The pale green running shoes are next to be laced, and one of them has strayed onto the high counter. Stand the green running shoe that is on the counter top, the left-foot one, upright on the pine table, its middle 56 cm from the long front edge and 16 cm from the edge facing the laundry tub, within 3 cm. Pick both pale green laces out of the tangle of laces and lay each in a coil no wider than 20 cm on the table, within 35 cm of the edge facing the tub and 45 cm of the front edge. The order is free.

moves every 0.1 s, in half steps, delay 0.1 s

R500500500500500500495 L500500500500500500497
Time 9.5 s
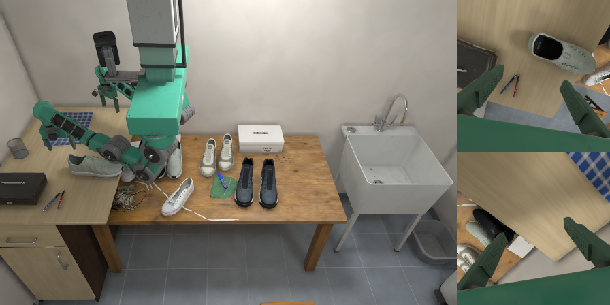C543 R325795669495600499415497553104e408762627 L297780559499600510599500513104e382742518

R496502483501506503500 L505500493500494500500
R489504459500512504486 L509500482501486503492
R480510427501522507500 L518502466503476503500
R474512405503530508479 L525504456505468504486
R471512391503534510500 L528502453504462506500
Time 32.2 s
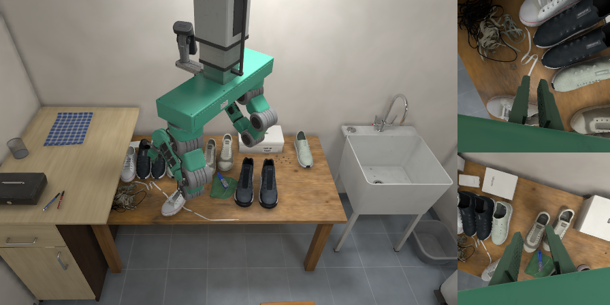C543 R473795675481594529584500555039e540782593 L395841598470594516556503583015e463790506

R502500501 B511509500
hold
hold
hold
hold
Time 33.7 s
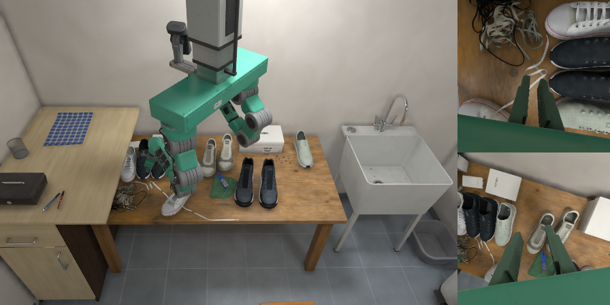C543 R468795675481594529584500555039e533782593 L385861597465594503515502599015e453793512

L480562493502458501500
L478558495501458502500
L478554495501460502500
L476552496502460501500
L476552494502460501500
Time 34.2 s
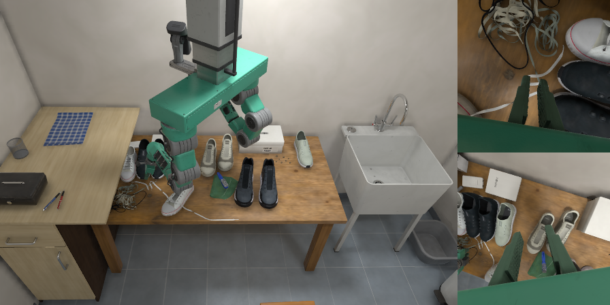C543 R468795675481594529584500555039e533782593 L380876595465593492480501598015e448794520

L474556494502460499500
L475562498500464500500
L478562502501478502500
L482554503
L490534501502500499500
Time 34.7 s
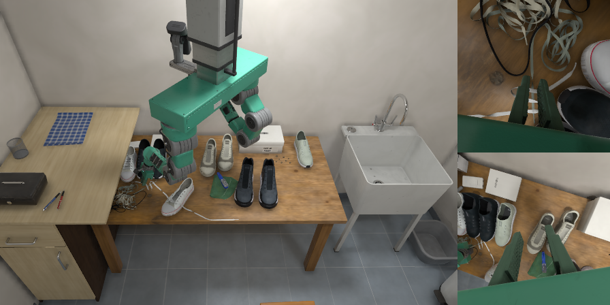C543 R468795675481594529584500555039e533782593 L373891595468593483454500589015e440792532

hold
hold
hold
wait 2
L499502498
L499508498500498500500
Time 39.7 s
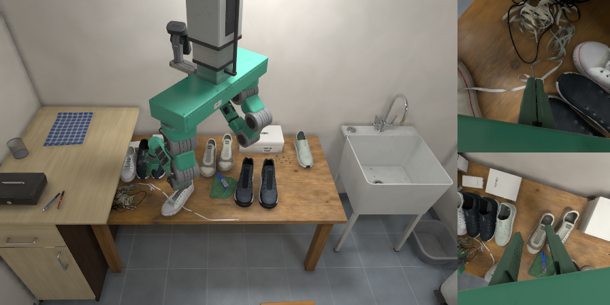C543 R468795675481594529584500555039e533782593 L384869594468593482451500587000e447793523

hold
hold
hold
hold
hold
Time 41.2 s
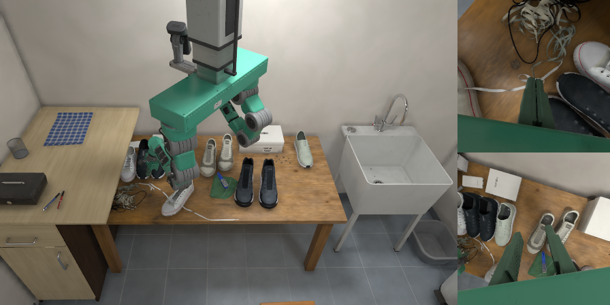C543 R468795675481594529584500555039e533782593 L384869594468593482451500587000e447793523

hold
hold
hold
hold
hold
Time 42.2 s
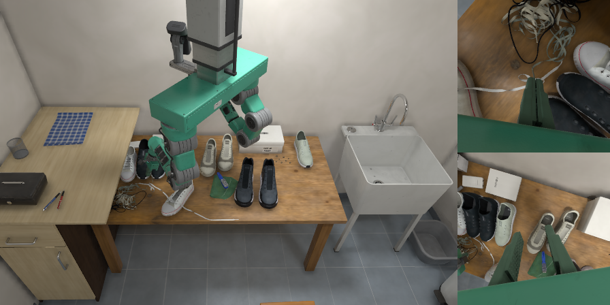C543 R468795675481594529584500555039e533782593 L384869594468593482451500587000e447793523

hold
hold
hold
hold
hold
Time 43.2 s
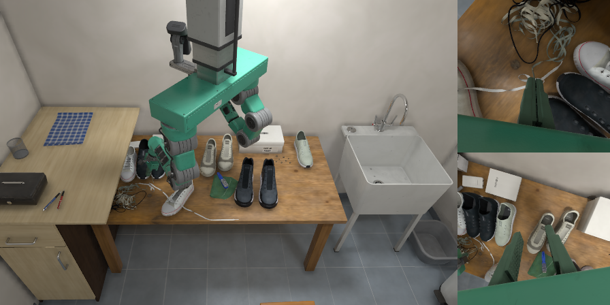C543 R468795675481594529584500555039e533782593 L384869594468593482451500587000e447793523

hold
hold
L497474503500510500500
L496446507500520500500
L492418510500532500500
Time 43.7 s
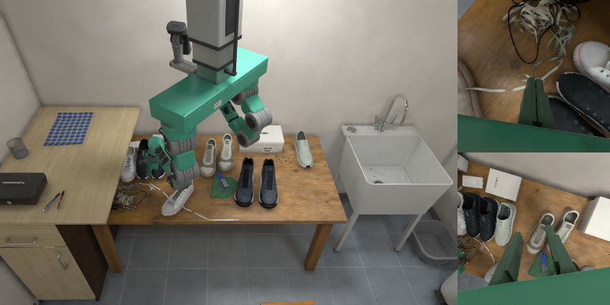C543 R468795675481594529584500555039e533782593 L384868594468593483452500588000e447793523

L492406510499538498500
L491396513499540498500
L491394515500540500500
L491394515500542500500
L493396512500542500500
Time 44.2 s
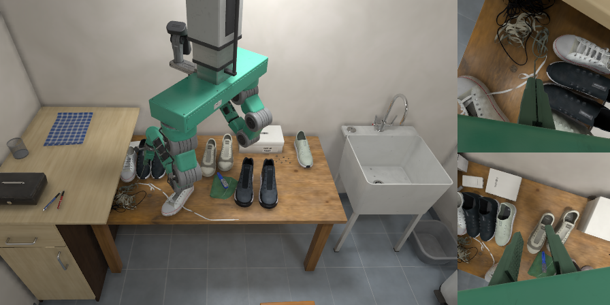C543 R468795675481594529583500555039e533782593 L382845598465593494482500598000e449791519

L493394514499542498500
L496394516498540499500
L496394516498540499500
L498396515500542500500
L498396515501542502500
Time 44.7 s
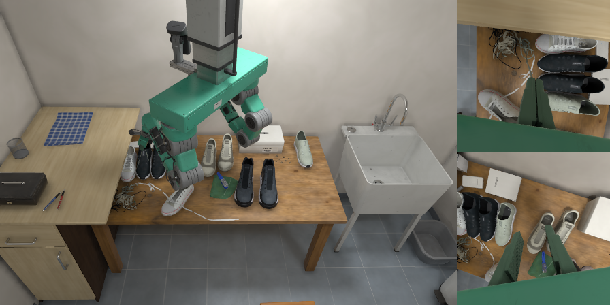C543 R468795675481594529584500555039e533782593 L381819601465594506517500598000e448787519

L498398517501542502500
L499398519503540503500
L499398519505540505500
L500398516506540507500
L501398518506540507500
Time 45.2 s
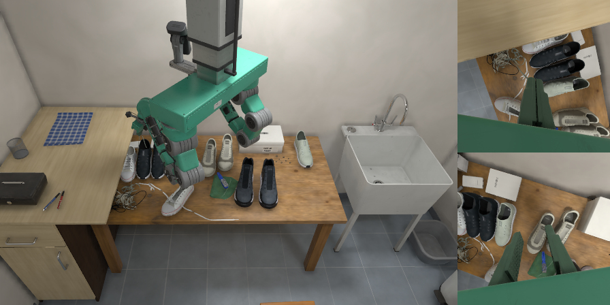C543 R468795675481594529584500555039e533782593 L380793605467592520551499586000e445781523

L501398520506540509500
L501396520509540510500
L501392520509536510500
L501388520511530510500
Re500502500 L502382522511518510500e478448528
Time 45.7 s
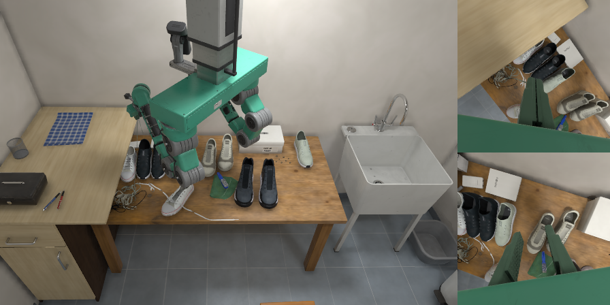C543 R468795675481594529584500555039e533782593 L380767610470588536576500564000e441773528

L501378520513508509500
L501376520513504509500
L499376521513504509500
L499374521513502509500e470446545
L501374518515502509500
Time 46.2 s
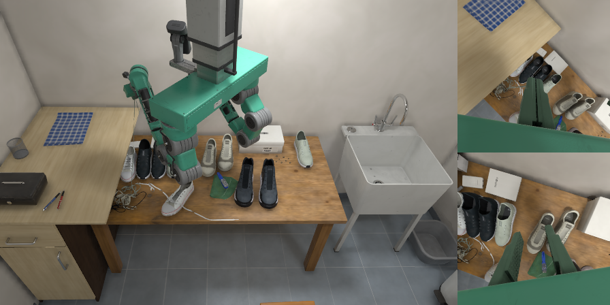C543 R468795675481594529584500555039e533782593 L381737615467581548582500557000e435759537

L503374518517502510500
L502374516518502512500e476446542
L504374514518502512500
L505372511518502512500
L504370509520502513500
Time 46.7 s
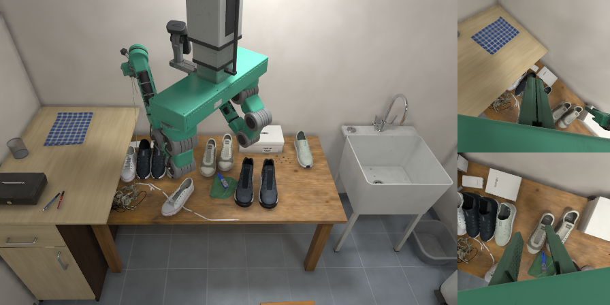C543 R468795675481594529584500555039e533782593 L381706619461571559583500555000e429745547

L504372509520502513500
L503372510520502513500
L502370508520502513500
L502370506520502513500
L501374504520500511500
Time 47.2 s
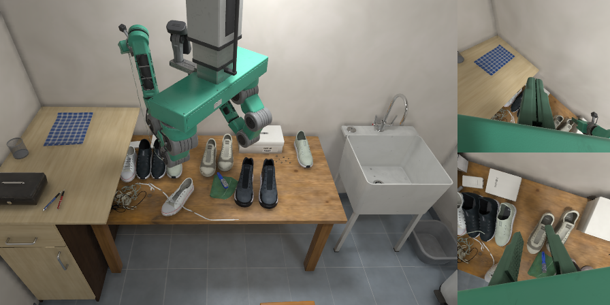C543 R468795675481594529584500555039e533782593 L382674622456557569584500554000e425729555

L501398504517500510500
L501424504515500509500
L501460502
L500484500
hold
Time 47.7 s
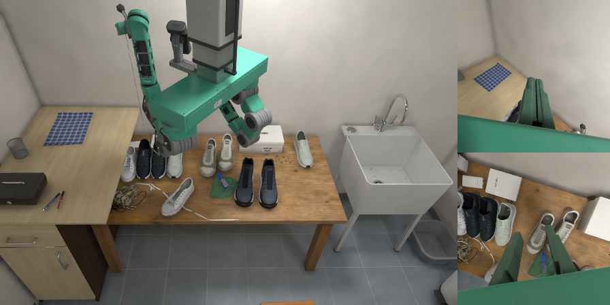C543 R468795675481594529584500555039e533782593 L382651622452544576584500554000e423716559

hold
hold
hold
hold
hold
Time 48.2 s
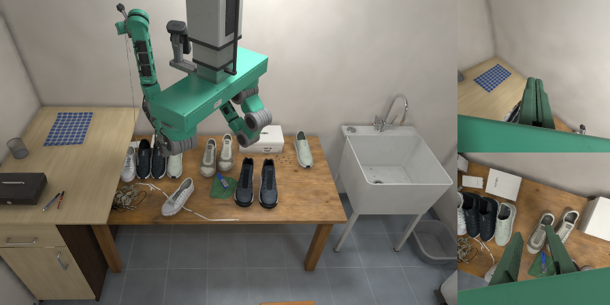C543 R468795675481594529584500555039e533782593 L382651622452544576584500554000e423716559

hold
hold
hold
hold
hold
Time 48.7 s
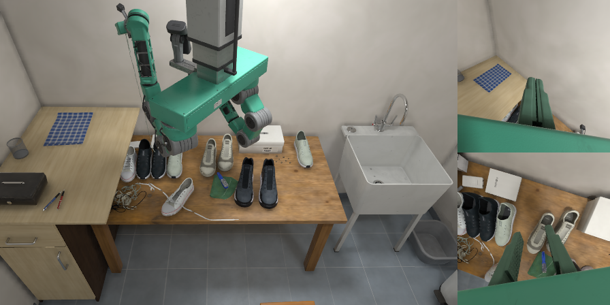C543 R468795675481594529584500555039e533782593 L382651622452544576584500554000e423716559

hold
hold
hold
hold
hold
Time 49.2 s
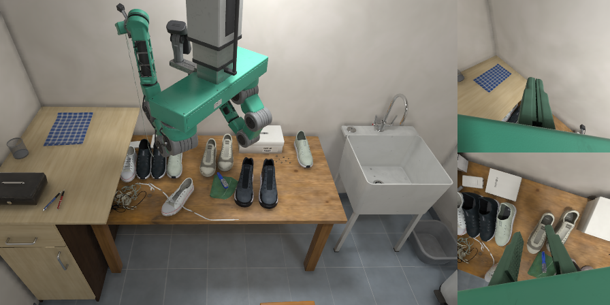C543 R468795675481594529584500555039e533782593 L382651622452544576584500554000e423716559

hold
hold
hold
hold
hold
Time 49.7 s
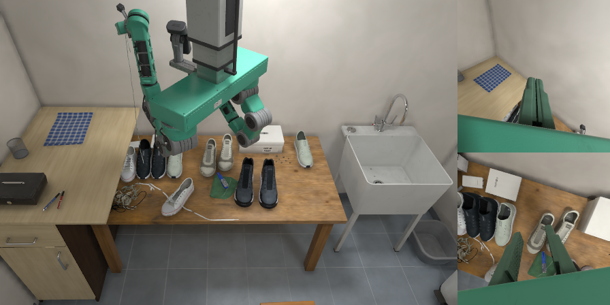C543 R468795675481594529584500555039e533782593 L382651622452544576584500554000e423716559

hold
hold
hold
hold
hold
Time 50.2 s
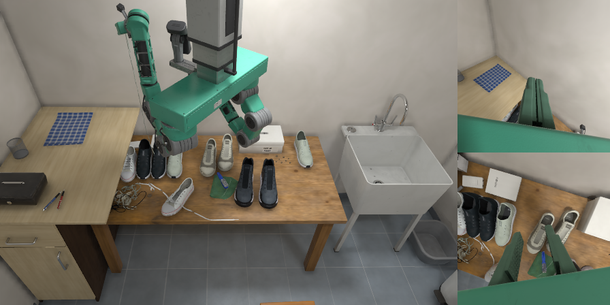C543 R468795675481594529584500555039e533782593 L382651622452544576584500554000e423716559

hold
hold
hold
hold
hold
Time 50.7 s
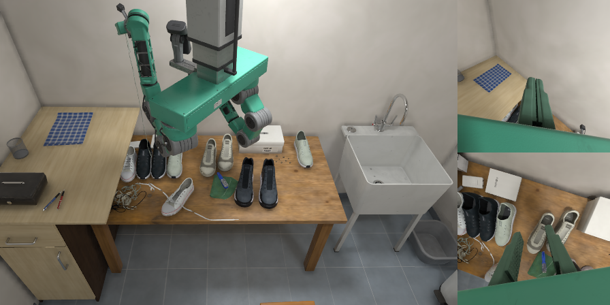C543 R468795675481594529584500555039e533782593 L382651622452544576584500554000e423716559

hold
hold
hold
hold
hold
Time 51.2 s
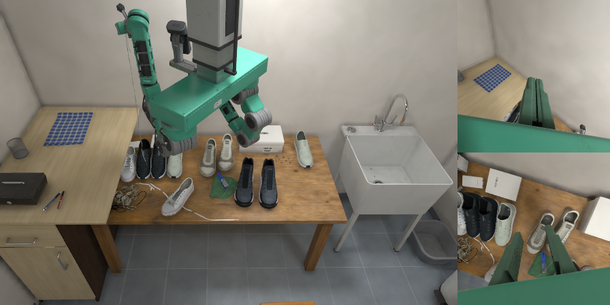C543 R468795675481594529584500555039e533782593 L382651622452544576584500554000e423716559

hold
hold
hold
hold
hold
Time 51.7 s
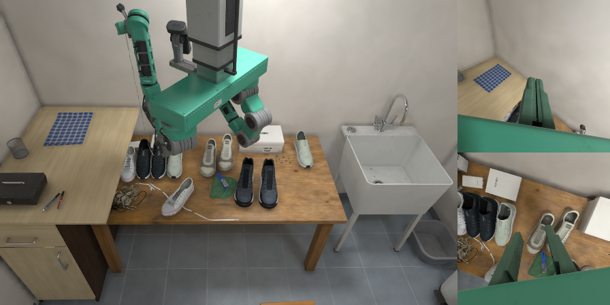C543 R468795675481594529584500555039e533782593 L382651622452544576584500554000e423716559

hold
hold
hold
hold
hold
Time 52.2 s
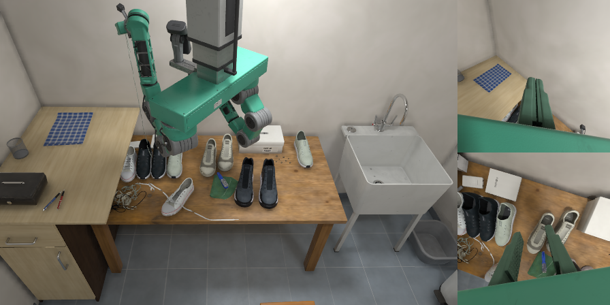C543 R468795675481594529584500555039e533782593 L382651622452544576584500554000e423716559

hold
hold
hold
hold
hold
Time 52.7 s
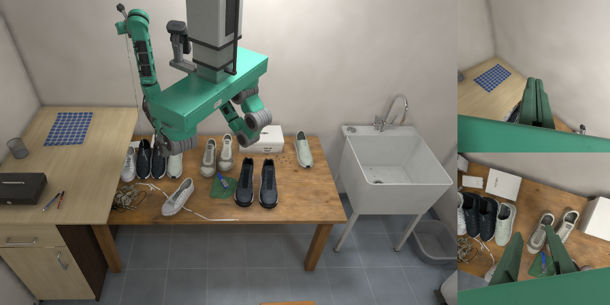C543 R468795675481594529584500555039e533782593 L382651622452544576584500554000e423716559

hold
hold
hold
hold
hold
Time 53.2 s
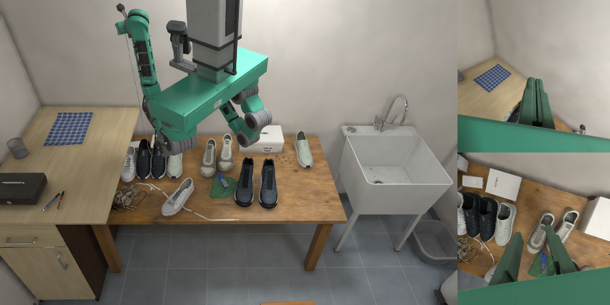C543 R468795675481594529584500555039e533782593 L382651622452544576584500554000e423716559

hold
hold
hold
hold
hold
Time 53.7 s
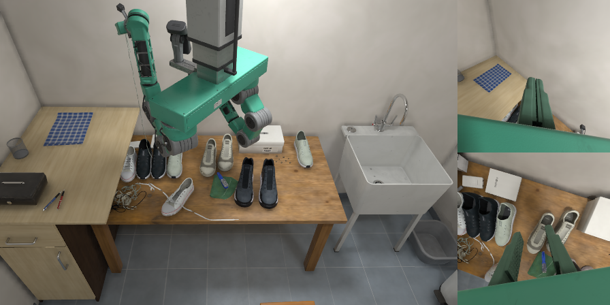C543 R468795675481594529584500555039e533782593 L382651622452544576584500554000e423716559

hold
hold
hold
hold
hold
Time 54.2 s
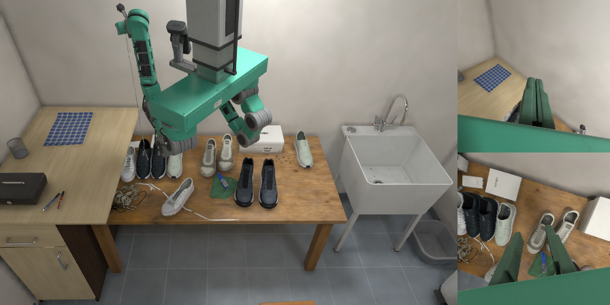C543 R468795675481594529584500555039e533782593 L382651622452544576584500554000e423716559

hold
hold
hold
hold
hold
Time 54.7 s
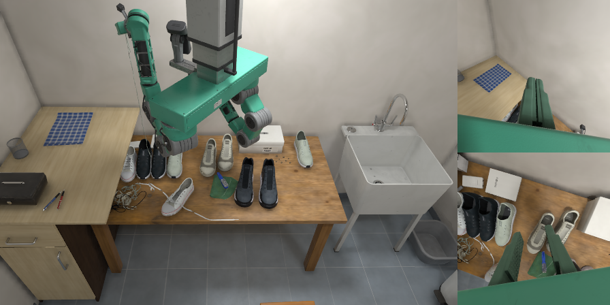C543 R468795675481594529584500555039e533782593 L382651622452544576584500554000e423716559

hold
hold
hold
hold
hold
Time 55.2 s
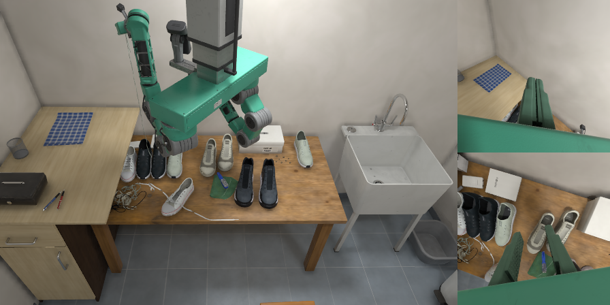C543 R468795675481594529584500555039e533782593 L382651622452544576584500554000e423716559

hold
hold
hold
hold
hold
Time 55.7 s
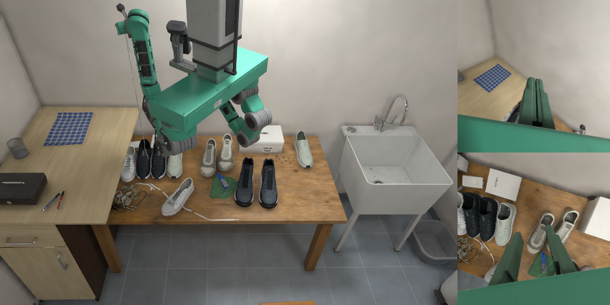C543 R468795675481594529584500555039e533782593 L382651622452544576584500554000e423716559

B498498500
B494496500
B489493500
B485490500
B481487500
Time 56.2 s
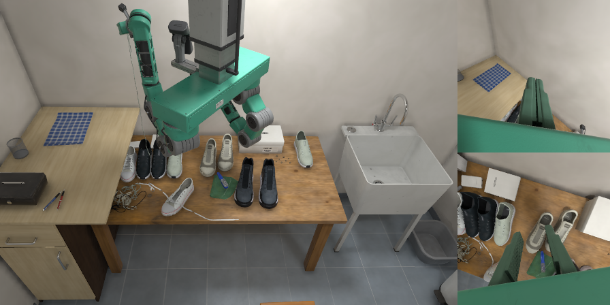C543 R471795675481594529584500555039e536782593 L385651622452544576584500554000e425716559

B477484500
B474482501
B470480501
B466477500
B462474500
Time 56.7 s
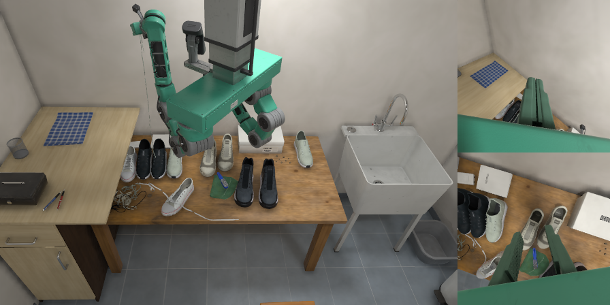C543 R486795674481594529583500555039e551782593 L400651622452544576584500554000e441716558

B459472500
B457471501
B454469501
B451466501
B449465500
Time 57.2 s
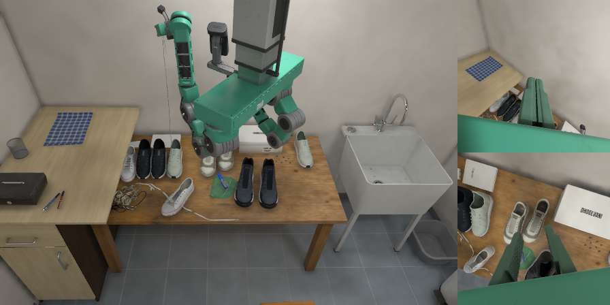C543 R513795673481594529583500555039e579782592 L427651621452544576584500554000e468716557

B446463500
B444462501
B443461501
B441460501
B439459500
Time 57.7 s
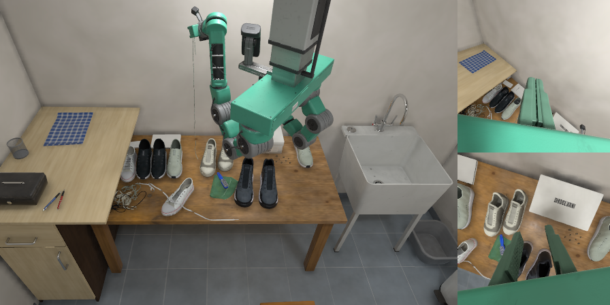C543 R549795673481594529583500555039e614782592 L463651620451544576584500554000e503716557

B439458500
B438457501
B438457501
B437457501
B438458501
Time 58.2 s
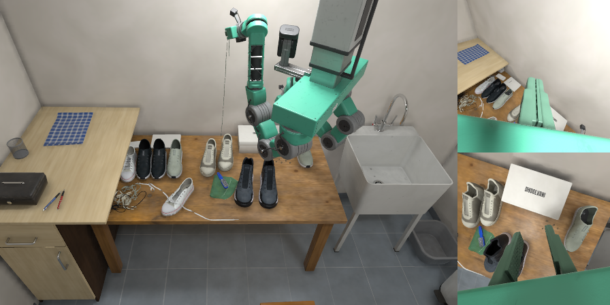C543 R589795672481594529583500556039e654782591 L503651619451544575584500554000e544716556

B439458501
B440459500
B440459500
B441460501
B442461501
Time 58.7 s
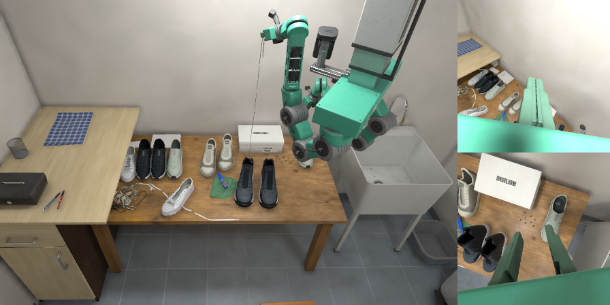C543 R628795671481594529583500556039e694782590 L543651618451544575584500555000e584716555

B445463501
B447464500
B450465500
B452467500
B454468501
